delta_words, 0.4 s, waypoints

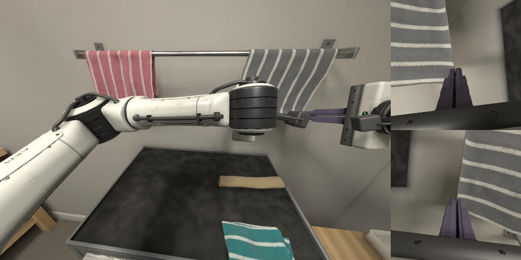R 348 151 382, -6 35 94, 5 -94 35, 2. L 151 152 406, 28 36 89, -4 93 -36, 2. Base. Head 15 28. Camera 1400, 0 47 88, 100 0 0

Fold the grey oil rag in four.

R left 17 up 16 near 19 tipnear 16 tipleft 2 open 1 L left 19 up 17 near 18 tipnear 16 tipleft 2 open 1 B500500500
